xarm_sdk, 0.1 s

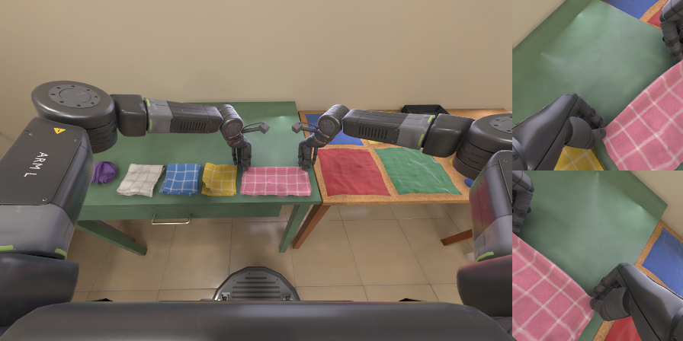R 503 -181 882, -44 6 -90, 89 16 -42, 0, tips 14 39 124, 20 52 126, 4 50 125, -12 47 122, -28 49 109. L 502 35 882, -43 -6 -90, -89 16 42, 0, tips 15 -38 125, 22 -49 125, 5 -48 125, -13 -47 122, -28 -49 109. Base. Head 0 52. Camera 75 -1 1420, 60 0 -80, 0 -100 0
right.set_servo_cartesian([503.2, -181.0, 882.2, -154.7, -7.2, 96.7])
right.set_gripper_position(0)
right.move_thumb(14.4, 39.0, 123.9)
right.move_index(19.7, 51.8, 125.8)
right.move_middle(4.1, 50.5, 125.3)
right.move_ring(-12.1, 47.2, 121.6)
right.move_little(-28.0, 49.4, 109.2)
left.set_servo_cartesian([502.1, 35.4, 882.5, 154.9, -7.2, -96.6])
left.set_gripper_position(0)
left.move_thumb(15.2, -38.3, 124.8)
left.move_index(22.2, -49.4, 125.4)
left.move_middle(4.7, -48.3, 125.2)
left.move_ring(-12.8, -47.2, 121.5)
left.move_little(-28.0, -49.2, 109.4)
base.move(0.0, 0.0, 0.0)
head.move(0.0, 51.9)

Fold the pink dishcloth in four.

right.set_servo_cartesian([508.4, -180.5, 881.9, -154.7, -7.2, 96.7])
right.set_gripper_position(1)
right.move_thumb(15.8, 44.0, 121.4)
right.move_index(20.9, 52.8, 124.3)
right.move_middle(4.0, 56.0, 124.2)
right.move_ring(-12.7, 56.3, 122.1)
right.move_little(-29.0, 59.4, 109.7)
left.set_servo_cartesian([507.9, 35.7, 882.4, 154.9, -7.2, -96.6])
left.set_gripper_position(3)
left.move_thumb(15.7, -44.8, 121.3)
left.move_index(20.6, -51.9, 124.4)
left.move_middle(3.7, -54.8, 124.7)
left.move_ring(-12.8, -56.2, 122.0)
left.move_little(-29.0, -59.3, 109.9)
